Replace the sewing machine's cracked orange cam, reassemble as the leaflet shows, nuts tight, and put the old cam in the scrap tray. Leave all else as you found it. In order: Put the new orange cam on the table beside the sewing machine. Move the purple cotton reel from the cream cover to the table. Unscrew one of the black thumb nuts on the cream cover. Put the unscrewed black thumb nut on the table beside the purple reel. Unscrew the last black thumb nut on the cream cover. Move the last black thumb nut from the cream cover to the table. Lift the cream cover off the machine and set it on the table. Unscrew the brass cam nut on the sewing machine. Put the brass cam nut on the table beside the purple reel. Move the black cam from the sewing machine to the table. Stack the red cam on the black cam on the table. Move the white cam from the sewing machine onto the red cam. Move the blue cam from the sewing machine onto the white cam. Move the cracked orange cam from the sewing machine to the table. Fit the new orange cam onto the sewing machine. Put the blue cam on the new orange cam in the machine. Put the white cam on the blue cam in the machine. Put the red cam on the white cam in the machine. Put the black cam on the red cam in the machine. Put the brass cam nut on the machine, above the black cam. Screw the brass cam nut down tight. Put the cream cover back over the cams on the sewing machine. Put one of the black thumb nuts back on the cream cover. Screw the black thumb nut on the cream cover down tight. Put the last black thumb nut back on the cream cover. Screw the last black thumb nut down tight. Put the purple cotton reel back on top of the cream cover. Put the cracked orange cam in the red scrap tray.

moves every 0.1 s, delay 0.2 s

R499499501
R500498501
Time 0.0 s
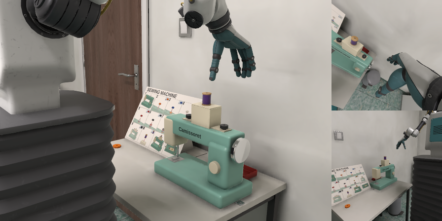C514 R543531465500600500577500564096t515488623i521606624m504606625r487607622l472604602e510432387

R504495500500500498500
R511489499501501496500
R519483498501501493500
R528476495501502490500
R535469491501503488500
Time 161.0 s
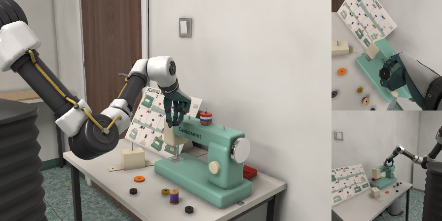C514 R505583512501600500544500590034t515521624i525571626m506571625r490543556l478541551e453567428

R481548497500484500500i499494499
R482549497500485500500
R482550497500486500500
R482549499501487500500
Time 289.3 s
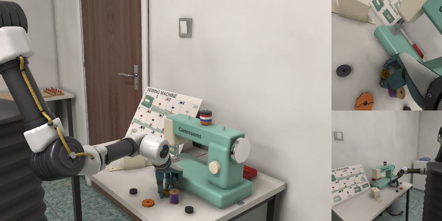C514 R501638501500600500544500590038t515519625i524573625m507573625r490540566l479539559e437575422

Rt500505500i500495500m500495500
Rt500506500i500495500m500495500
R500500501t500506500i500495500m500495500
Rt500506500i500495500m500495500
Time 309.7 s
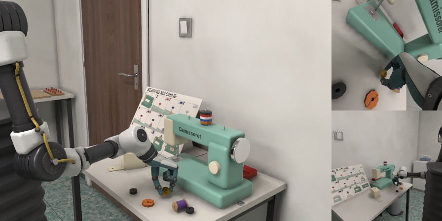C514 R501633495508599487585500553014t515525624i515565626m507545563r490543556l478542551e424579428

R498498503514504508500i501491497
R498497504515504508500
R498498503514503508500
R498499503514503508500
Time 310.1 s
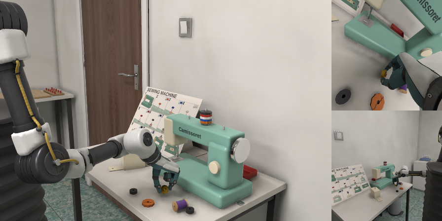C514 R500633498496600508587500548014t514525624i515565625m507545563r490543556l478542551e428578421

R499499502515503507500
R500500500515502507500t501509498
R501501498515500507500
R501502497515500508500
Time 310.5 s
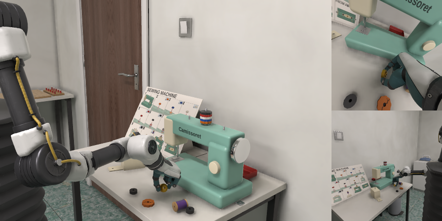C514 R499633499486595528589500545014t514525624i515565625m507545563r490543556l478542551e431576415

R501502497515500508500t502512497i502489497
R501503497515500507500t502514497i502487497
R501502498514500506500t502511497i502489497
R500501498510500505500t501510498i501490498
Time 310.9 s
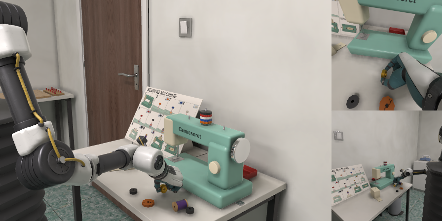C514 R500635499476584548589500545014t514526624i515565625m507545563r490543556l478542551e436573408

R500500499507500504500t501509498
hold
hold
R499499500
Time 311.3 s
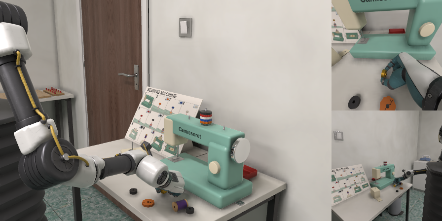C514 R500635498471577557589500545014t515526624i515565626m507545563r490543556l478542551e438571406

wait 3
R499500501
R499501501
R499502501
R499502500
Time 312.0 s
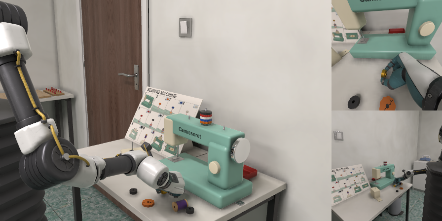C514 R500636498471577557589500545014t515526624i515565626m507545563r490543556l478542551e438571407

hold
hold
hold
R499499501t500504499i501495499
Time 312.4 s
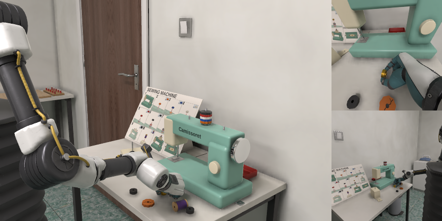C514 R500637498471577557589500545014t515526624i515565626m507545563r490543556l478542551e438572407

Rt500499500i500499500
Rt500498500i500502500
Rt500496500i500504500
Rt500490500i500512499m500500502r500499502l500499501
Rm500499505r500500504l500500503
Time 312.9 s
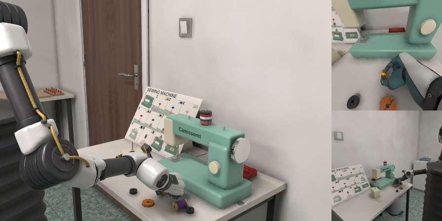C514 R500637498471577557589500545017t514524624i515567626m507545563r490543556l478542551e438572407

Rt500496500i500507500m500498508r500499503l500499503
Ri500501500m500499507r500498506l501498506
Rt501502500m500500506r500498505
Rr500499505l500500503
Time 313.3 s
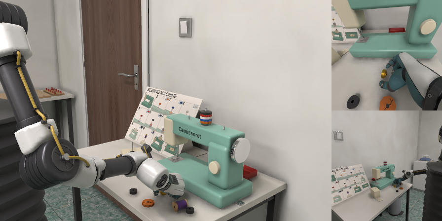C514 R500637498471577557589500545029t514516624i515577625m507543569r490542559l478541554e438572407

Rr500500502l500500502
Rr500500502
hold
Rm500500501
R499498501499500499500
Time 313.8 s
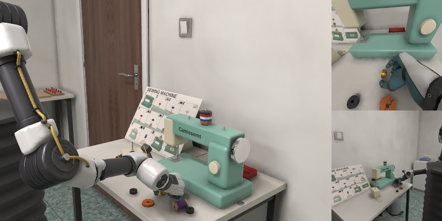C514 R500637498471577557589500545028t515517624i515577625m507543574r490540566l478539559e438572407

R499498501496500498500
R498498502491500496500
R497497503486500493500
R496496505482499490500
R496496505478499489500
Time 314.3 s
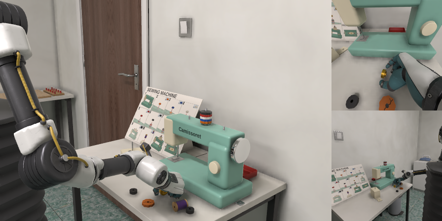C514 R500637498474583550589500545028t515517624i515577625m507543574r490540566l478539559e435573409

R496497505477500488500
R497498505476500488500
R497498505476500488500
R497498506476500488500
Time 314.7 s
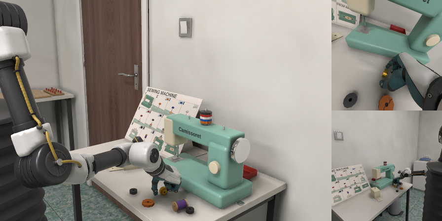C514 R499636499489597522589500546028t515517624i515577625m507543574r490540566l478539559e428578420

R497499505476500487500
R497500505475500487500
R497500505475500488500
R497500505476500488500
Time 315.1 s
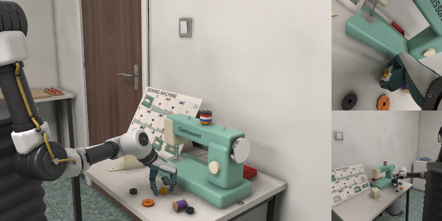C514 R499636499507599488589500546028t515517624i515577625m507543574r490540566l478539559e421580435

R497500505476500488500
R497501504476499488500
R497501504477499488500
R497501503479500489500
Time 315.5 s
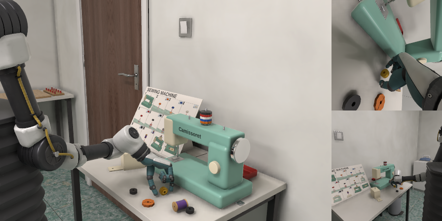C514 R499637500522587455589500546028t515517624i515577625m507543574r490540566l478539559e418578450

R498500503484500491500
R499500501489500494500
R499500500494500497500
hold
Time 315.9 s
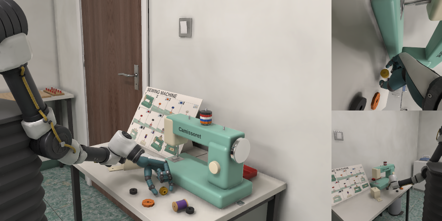C514 R498637501534567434589500546028t515517624i515577625m507543574r490540566l478539559e419575459

hold
hold
Rt500505500i500495500
hold
Ri500495500
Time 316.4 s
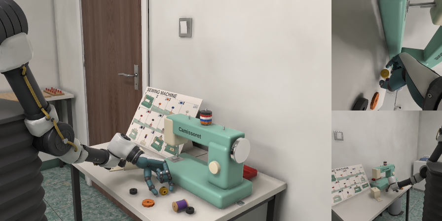C514 R498637501535565432589500546026t515518624i515576625m507543574r490540566l478539559e420575460

Rt500504500i500495500
Rt500504500i500495500
Ri500495500
Rt500504500i500495500
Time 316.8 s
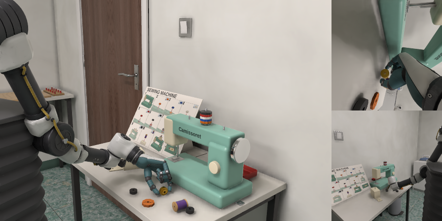C514 R498637501535565432589500546017t515524624i515569625m507543574r490540566l478539559e420575460

Rt499504500i500495500
Rt500503499i501496499
Rt501513497i502487496m500500497r500500498l501500499
Rt502522493i503478492r500500497l501500497
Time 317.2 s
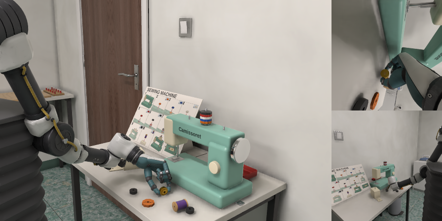C514 R498637501535565432589500546014t515525625i515566626m507543574r490540566l478539559e420575460

Rt503525492i504476491m500500497
Rt502526491i504476491m500500497r500500497
Rm500500497r500500497l500500498
Ri504475491m500500497l500500498
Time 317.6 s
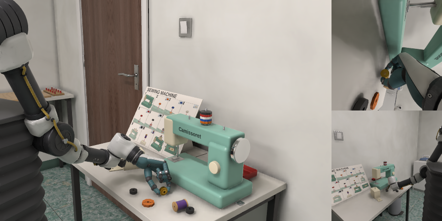C514 R498637500535565432589500546012t515527624i516565625m507544571r490540563l479539556e420575460

Rm500500497r500500497l500501498
hold
Rt505523493m500500497r500501497l500501498
R499496500t506521494i499476491m500500497l500501498
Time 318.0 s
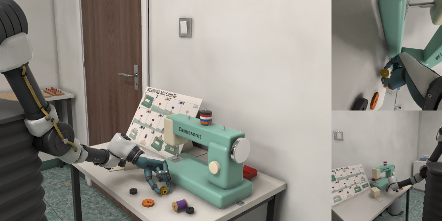C514 R498637501535565432589500546011t512528624i520565626m507544567r490540559l479540554e420575460

R499493500t508520494i499477491m500500497r500501498l500501498
R499491500i499478492m500501498l500501498
R499491500i502480493m500501498r499501499
R499494499499500499500t501521494
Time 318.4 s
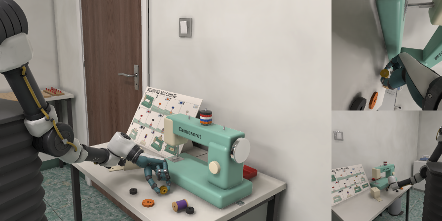C514 R498635501535565432589500546013t518527624i516565625m507544564r490541557l478541552e419575459

R499496500
Rt499520494r500502499
hold
Rt499520494i503481494
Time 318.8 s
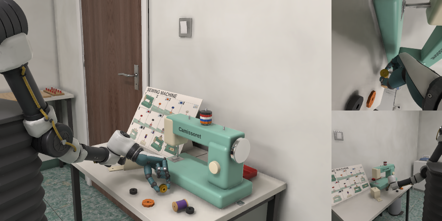C514 R498634501535564432589500546013t518527624i515565625m507545563r490542556l478542551e419575459

hold
hold
R499498500502499501500
R499497500505499502500t500518495i503481494
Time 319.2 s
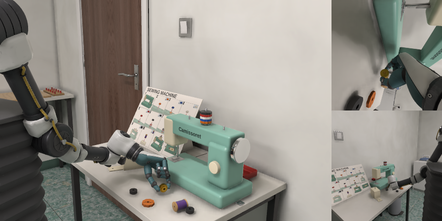C514 R498634501535564432589500546013t517527624i515565625m507545563r490543556l478542551e419575459

R499497499509499504500i503482494
R499496499512498506500t500517495
R499495499515497507500
R499494499517497508500t500517495
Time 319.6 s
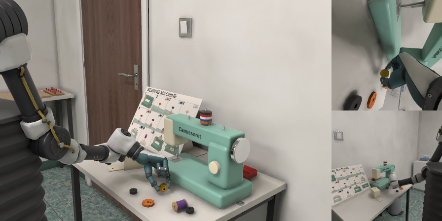C514 R498634501533573440588500548013t517527624i515565625m507545563r490543556l478542551e417577455

R499495499517497509500
R499495499517496509500
R499495499517496509500
R499495499516497509500
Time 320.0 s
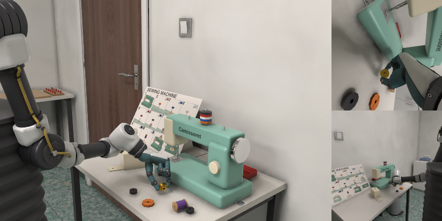C514 R498633501525589462586499552013t516527624i515565625m507545563r490543556l478542551e417579445

R500496499516497509500
R500497499516497510500
R500497499516496510500
R500496499517496510500
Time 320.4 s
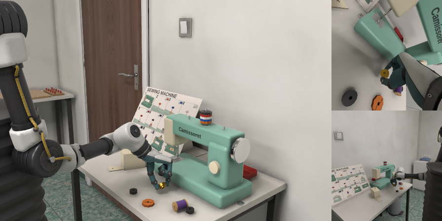C514 R498632502511599487583498556013t516527624i515565625m507545563r490543556l478542551e420580434

R500497499516497510500
R500497499516497510500
R500497499516496511500
R500497499516496511500
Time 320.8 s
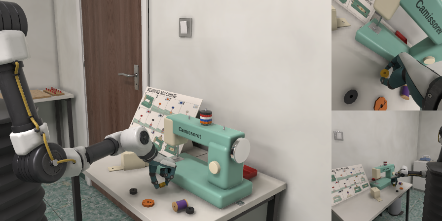C514 R497632502499600508581496559013t516527624i515565625m507545563r490543556l478542551e426579423

R501497499516496511500
R500498499516496511500
R500499500515496511500
R500499500515496512500
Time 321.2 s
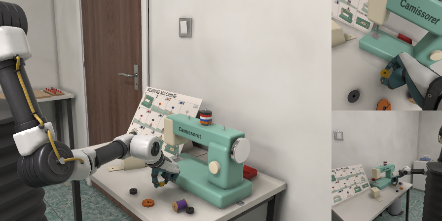C514 R497631503482594530578495563013t516527624i515565625m507545563r490543556l478542551e434575413

R501498500514496511500
R501498499512497510500
R500499500509498507500
R500498501506499505500
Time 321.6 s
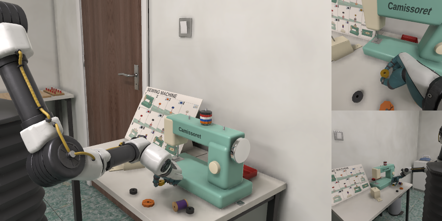C514 R497631503466582546575495566013t516527624i515565625m507545563r490543556l478542551e442570409

hold
hold
hold
hold
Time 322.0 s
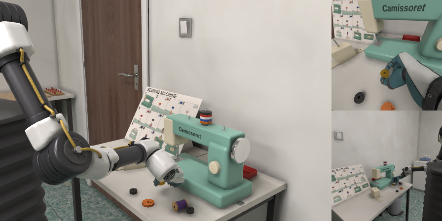C514 R497631503462578550575494566013t516527624i515565625m507545563r490543556l478542551e444569408

hold
hold
R498499500
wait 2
R499498501
hold
R499497501
R499492500
R500485500
